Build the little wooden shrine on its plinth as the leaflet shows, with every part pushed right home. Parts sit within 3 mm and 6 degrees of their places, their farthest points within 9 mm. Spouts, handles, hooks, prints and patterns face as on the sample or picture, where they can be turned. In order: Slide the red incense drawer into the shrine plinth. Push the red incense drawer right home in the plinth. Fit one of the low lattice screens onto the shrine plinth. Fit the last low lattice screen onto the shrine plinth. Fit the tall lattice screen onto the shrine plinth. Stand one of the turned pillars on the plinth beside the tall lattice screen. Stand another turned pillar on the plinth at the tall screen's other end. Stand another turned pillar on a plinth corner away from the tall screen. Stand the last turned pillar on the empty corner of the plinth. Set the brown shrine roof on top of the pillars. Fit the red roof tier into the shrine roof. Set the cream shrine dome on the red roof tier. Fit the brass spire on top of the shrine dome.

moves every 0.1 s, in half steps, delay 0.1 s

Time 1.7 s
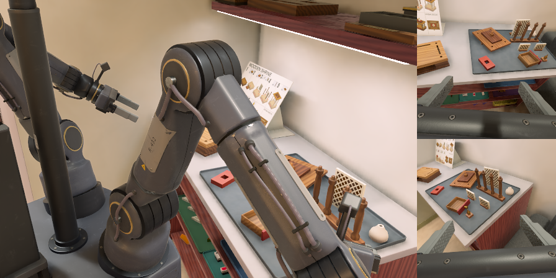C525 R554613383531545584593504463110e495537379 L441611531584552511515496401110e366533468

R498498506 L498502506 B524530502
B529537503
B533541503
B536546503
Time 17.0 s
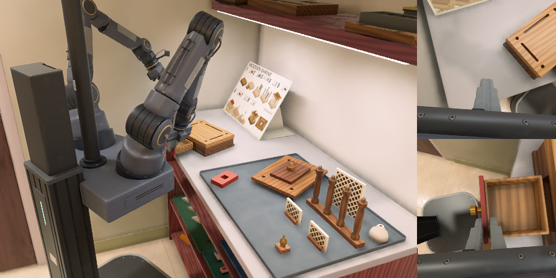C525 R461670584473591531576500565011e496546539 L453635668550586502496504400000e376541622

L513492487500504497500
L527506473498508496500
L544522461499514494500
R501500498 L562532445498516493500
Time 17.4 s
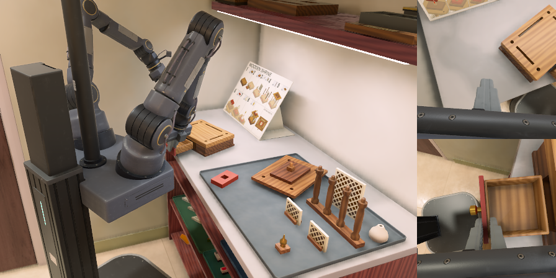C525 R461670584473591531576500565011e496546539 L457636665552585499492503400000e377542622

L571534434497516495500
R500500500501502498500 L576530427498514496500
R500500503 L577524426500512497500
R502500501 L575520425498512499500
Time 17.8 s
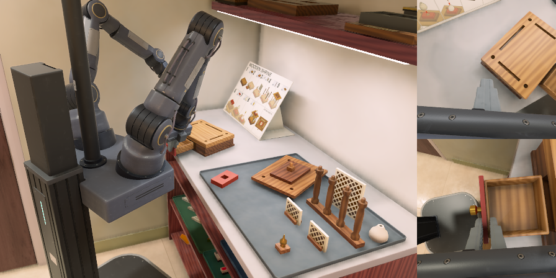C525 R461670584474591531577499564011e495546539 L473644651555583491481502402000e385545627

R502500501500502500500 L574522426497514500500
R502500501 L573526428498514499500
R500502503 L569534430498514499500
R502502501500502500500 L559540439497512498500e558536518
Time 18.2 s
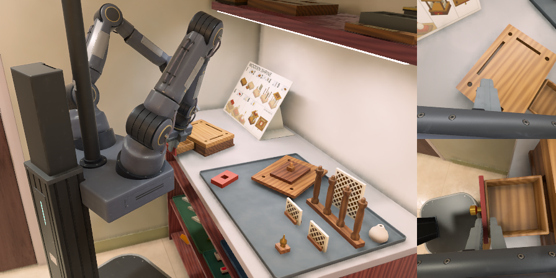C525 R462671585475591532577500564011e495546540 L489649635553583484470501405000e399548628

R503502502 L546542452498512496500e545540523
R502504504 L527540473
R503506505 L511536486498504499500
R506504505 L502534494
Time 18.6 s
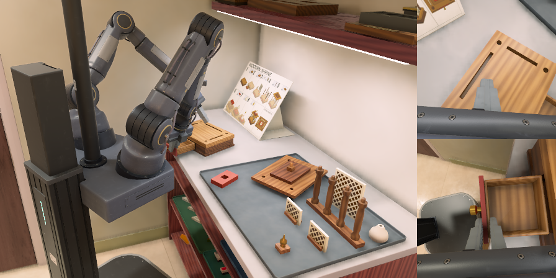C525 R462672586475591532578500563011e496547541 L498659626553582479464500407000e409556631

R509500507 L500532497
R511498509 L498526499
R512498507 L497520498
R515500510500500500500 L497520498500500503500
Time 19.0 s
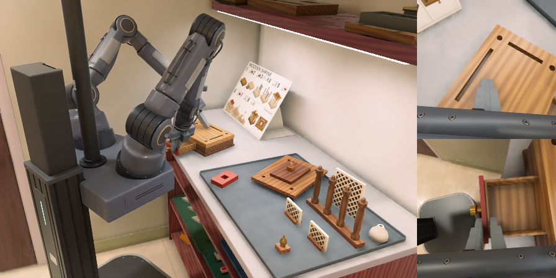C525 R464672588475591532578500563011e497548541 L498663626554581479463500407000e411560634

R517498511500498500500
R511498506
hold
hold
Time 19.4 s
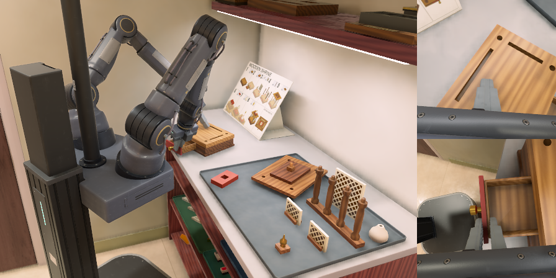C525 R467672590474591531577500564011e499549541 L498663626554582479463500407000e412560634

R509498507
R520498516
R533498526
R539498531501500498500
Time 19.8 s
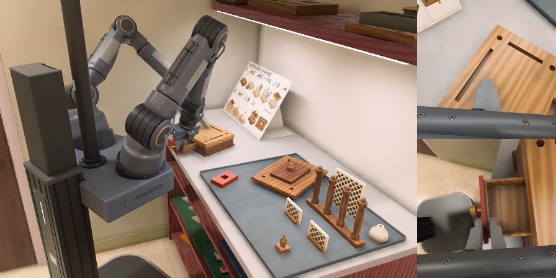C525 R470672592474591531577500564011e499549541 L498663626554581479463500407000e412560634

R534500527501498498500e518514497
R527500521500498500510e517512495
R517500511
hold
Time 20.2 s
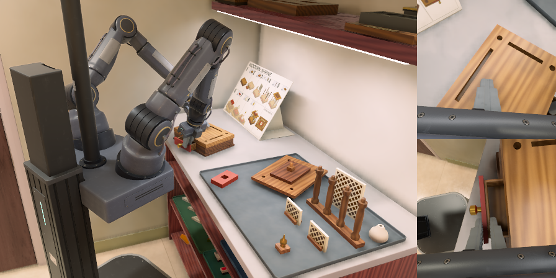C525 R476672597473591531576500565011e503552540 L498663626554582479463500407000e411560634

hold
hold
R498498499
R498496499
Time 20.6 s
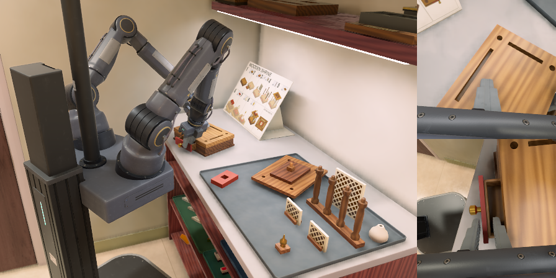C525 R477672597474591531576500565021e503552540 L498663626554582479463500407000e411560634

R498486499
R498474499
R496464499
R490460497503500502500
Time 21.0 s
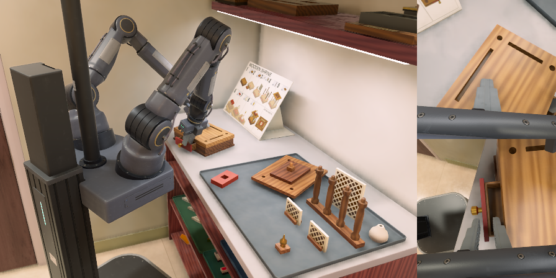C525 R476668597474591531576500565021e502550538 L498663626554582479463500407000e411560634

R469476493509500507500
R451498491513500510500
R442510489514500511500
R446516490514500511479
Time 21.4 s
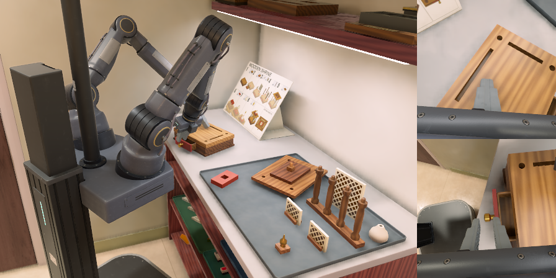C525 R468665596469588537576500565021e502548534 L498663626554582479463500407000e411560634

R469532493508500509500
R488544498
R507536508
R517522514
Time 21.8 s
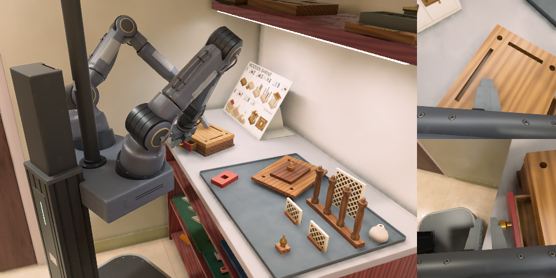C525 R463672595464584541576500565006e510557537 L498663626554582479463500407000e411560634

R523508516
R523502519
R523498519
R522498517
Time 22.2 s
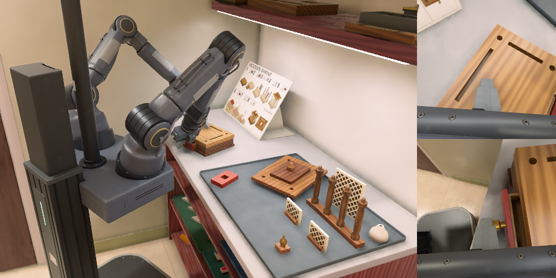C525 R468674599464584541576501565000e512560538 L498663626554582479463500407000e412560634

R517500514
R513500510
R506498505
R506498505501502498500
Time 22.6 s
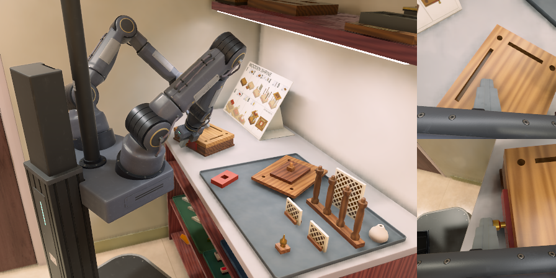C525 R470674601464584540575501566000e513561538 L498663626554582479463500407000e411560634

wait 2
R504498501 L497510500500500503500
R500498497 L497498500
R495488493 L497486500500500500500
R489474488 L497474500
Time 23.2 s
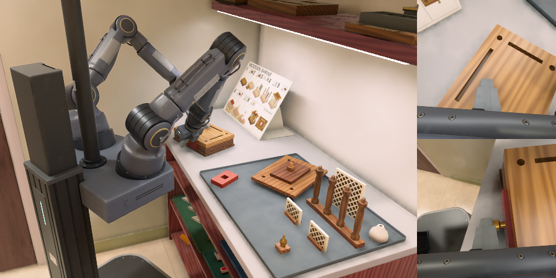C525 R470674601464584541576501565000e513561538 L498663626554582479463500407000e412560634

R482464483 L496466499
R484460485 L490462503502498501500
R496454489500502500500 L477458520503494502500
R508452493502506501529 L461454536503490502500
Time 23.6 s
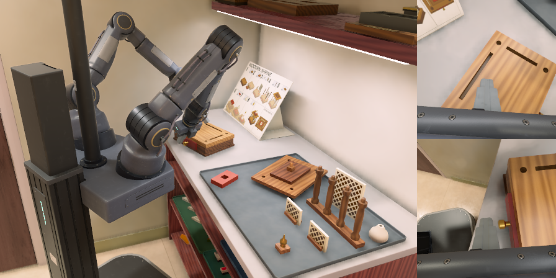C525 R468667599465584541576500565000e509554534 L497657627554582479464500407000e409556631

R520456491502510501500 L442454554502486501500
R533466488502512501500 L430462565502486501500
R544478484502518501500 L425468571502486501500
R553486478502524501500 L425474571502486501500e436486500
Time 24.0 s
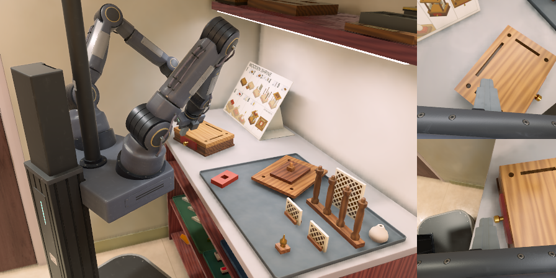C525 R472658597467583544580500559005e506548524 L486648638554583486473501404000e397548628

R562494470502530501500 L423476571502488501500
R570500464502534501500 L420474572503488502500
R571504462503536500500 L424470567503486502500
R568506460503538500500 L428466565502484504500
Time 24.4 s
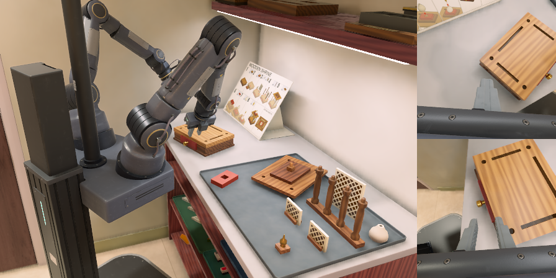C525 R486657591477582552591500541029e507546513 L469642654554584492482502402000e384545627

R564506459503538500500 L434466557503484505500
R562506457503536500500 L447470544502486507500
R559504455502538501500 L465486528501490506500
R555504454502538501500 L482500513502494504500
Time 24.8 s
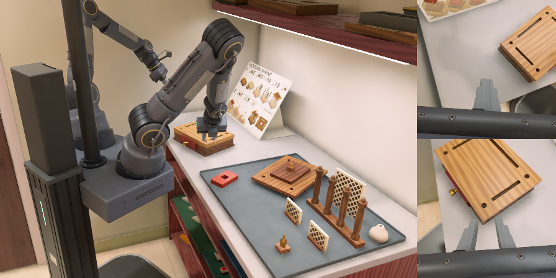C525 R501658582492581558599500514029e508547502 L455635666552585500494504400000e377541622

R553504456501538498500 L492506504
R550502453501538498500
R549500452500538500500e487492477 L498500499
R546502452500538500500e485492483
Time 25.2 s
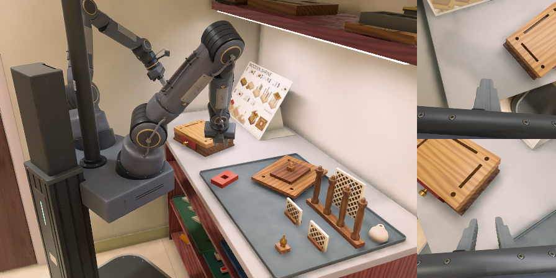C525 R512659573509581558599500485029e506547493 L453635668550586502496504400000e376541621

R545502454500538500500
R543500452500536500500
R541500451498538499500
R540500450498538499500
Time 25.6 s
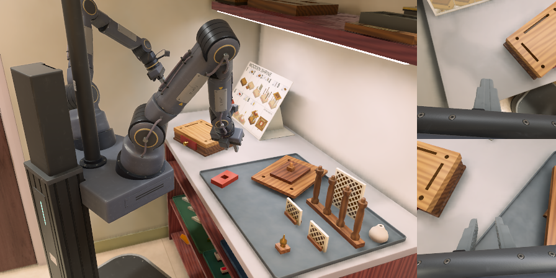C525 R523659563525581554591501458029e503546489 L453635668550586502496504400000e376541621

R538498449500538500500
R536498449500538500500
R534498451498538499500
R534500451498538499500
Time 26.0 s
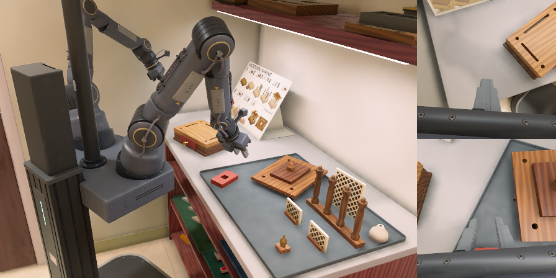C525 R531659552539581544575500434029e500544487 L453635668550586502496504400000e377541622

R533500449500538500500
R530498450500536500500
R529496451500536500500
R529498451500538500500
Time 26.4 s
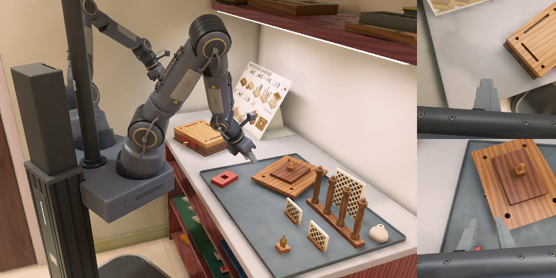C525 R539659541550581531553500415029e498543487 L453635668550586502496504400000e377541622

R528498448499538502500
R526498449499538502500
R523496452500538500500
R524496450500538500500
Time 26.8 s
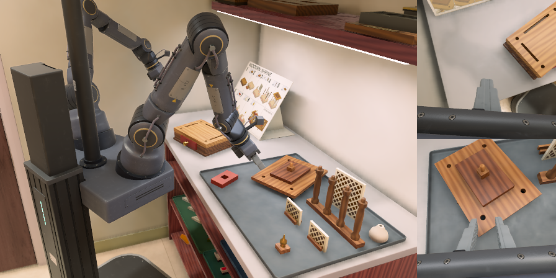C525 R545659531556582516527500404029e497542488 L453635668550586502496504400000e377541622

R521496451499538502500
R521498451499538502500
R521496451500538500500
R519496451499538502500
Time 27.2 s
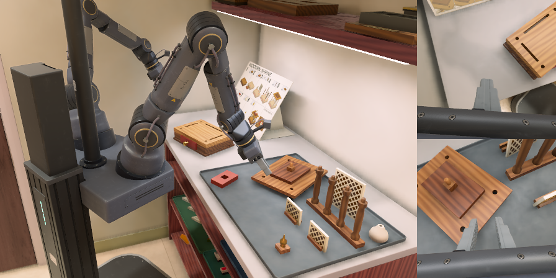C525 R550658520557582499499500400029e497541489 L453635668550586502496504400000e377541622

R519496454499536502500
R519498454500536500500
R517498452502538501500
R516496454500538503500
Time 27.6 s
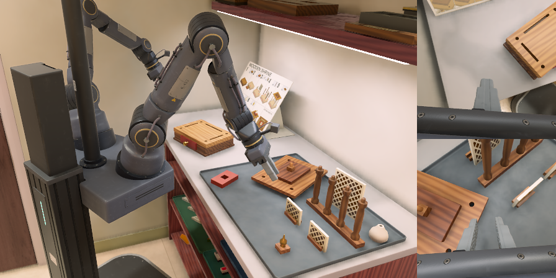C525 R555658510554583483471500404029e497542490 L453635668550586502496504400000e377541622

R515496456500536503500
R515496456502536501500
R515496456500538500500
R514496457500538500500
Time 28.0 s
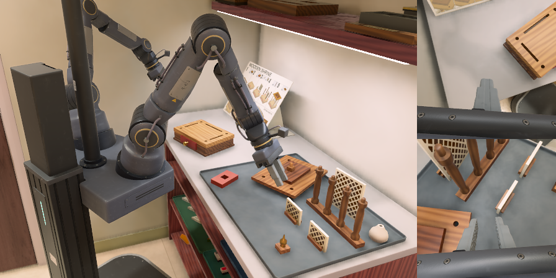C525 R559657500546584470445500417029e499543490 L453635668550586502496504400000e377541622

R514496457502538501500
R512496459502536501500
R512498459502536501500
R511500460502536501500
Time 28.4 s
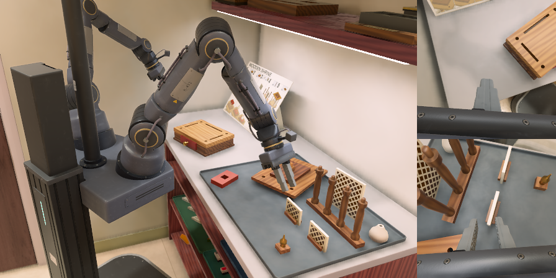C525 R562657491535584459423500436029e502545490 L453635668550586502496504400000e377541622

R510502462502536501500
R509504466502532501500
R506508477500522500500
R503508487500514500500
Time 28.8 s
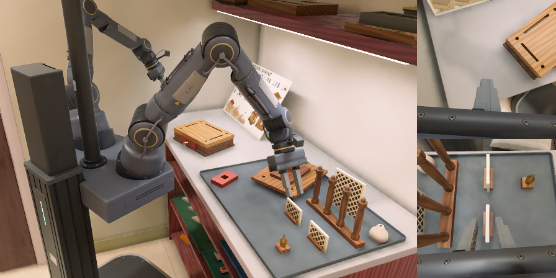C525 R565657483522585453409500458029e506548489 L453635668550586502496504400000e376541622

R499504494
R500500497
hold
hold
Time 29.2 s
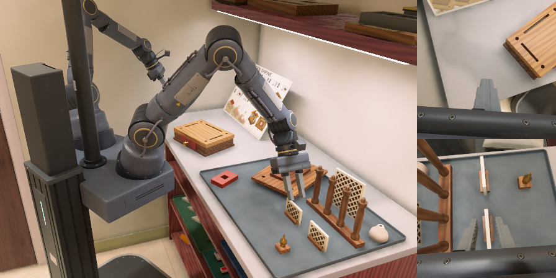C525 R565659481519585451407500464029e507549489 L453635668550586502496504400000e376541621

hold
hold
R497498500
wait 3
R497510500
R497522500
R497534500
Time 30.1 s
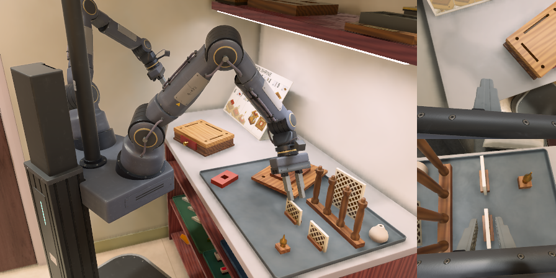C525 R565660481519585452407500464029e508550489 L453635668550586502496504400000e377541621

R498542499501500498500
R498538499
R497528498
R497514500
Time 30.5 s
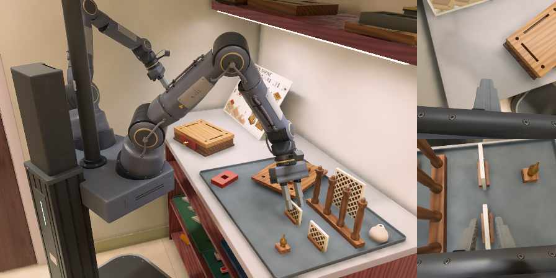C525 R565668481519586452407500464029e513554490 L453635668550586502496504400000e377541622

Re505506494
hold
R498498499500500500471
hold
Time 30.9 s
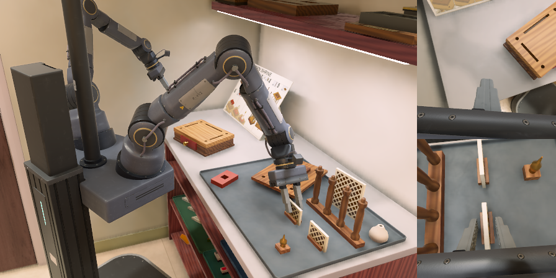C525 R565670481519586452407500464029e514555490 L453635668550586502496504400000e377541622

hold
hold
hold
hold
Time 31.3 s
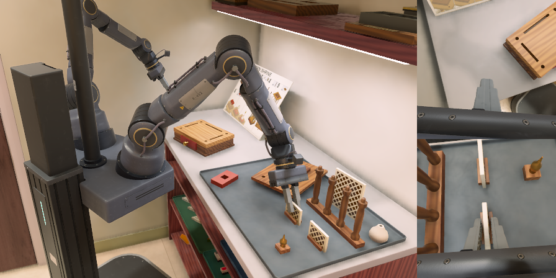C525 R565670481519586452407500463008e514555490 L453635668550586502496504400000e377541622

hold
R498490499
R498480499
R497468500
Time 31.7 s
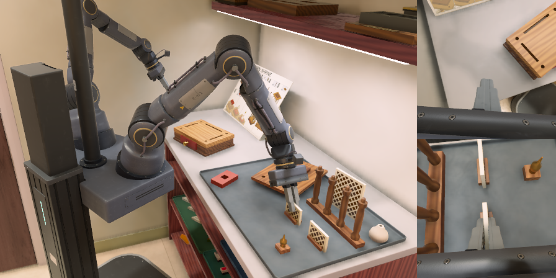C525 R565669481519586452407500463006e514555490 L453635668550586502496504400000e377541622

R497460500
R497466500
R498476499
R498488499
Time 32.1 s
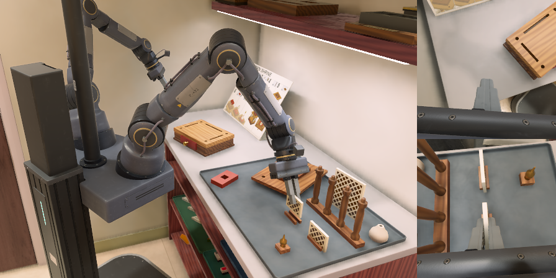C525 R565662481519586452407500463006e509551489 L453635668550586502496504400000e377541622

hold
R498498499
hold
R497496500
R494492508498498499500
R488490518498492499500
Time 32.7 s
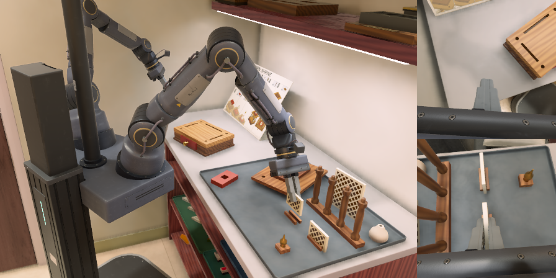C525 R565661481519586452407500463006e508550489 L453635668550586502496504400000e377541622

R474492543498484499500
R461496568498476499500
R453498585496470499500
R448500594496466499500
